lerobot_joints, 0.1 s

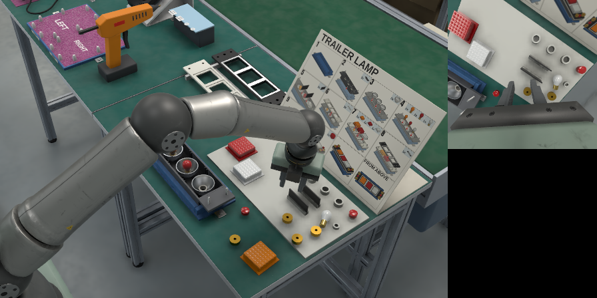R joints 9 51 5 72 7 53 -48, 696 -36 93, 9 16 -98, 61 -79 -8, 33. Torso joints 516. Base. Camera 38 -657 1089, 42 57 -70, 81 -58 1
{"j1.pos": 9.4, "j2.pos": 51.0, "j3.pos": 5.1, "j4.pos": 72.0, "j5.pos": 7.3, "j6.pos": 53.4, "j7.pos": -47.9, "grip.pos": 30, "t1.pos": 516.1, "forward.pos": 0.0, "left.pos": 0.0, "turn_left.pos": 0.0}

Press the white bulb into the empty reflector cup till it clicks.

{"j1.pos": 8.5, "j2.pos": 58.1, "j3.pos": 0.8, "j4.pos": 58.2, "j5.pos": 4.4, "j6.pos": 61.8, "j7.pos": -43.6, "grip.pos": 30, "t1.pos": 516.1, "forward.pos": 0.0, "left.pos": 0.0, "turn_left.pos": 0.0}
